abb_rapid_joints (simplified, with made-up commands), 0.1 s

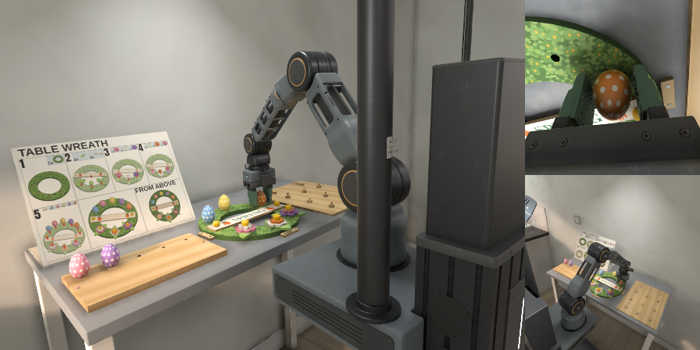R joints 5 31 100 1 48 -1, 528 -41 26, 1 1 -100, -8 -100 -1, 45. Torso joints 454. Base. Camera -385 625 347, 78 -58 -21, -61 -79 -6
MoveAbsJ [5.1,31.1,100.2,0.6,48.5,-0.8], v10, fine, tool0;
g_MoveTo 45.3;
Set_torso [453.7];
Set_base [0.0,0.0,0.0];

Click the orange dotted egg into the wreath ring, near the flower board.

MoveAbsJ [5.1,31.1,100.1,0.5,48.6,-0.8], v10, fine, tool0;
g_MoveTo 49.0;
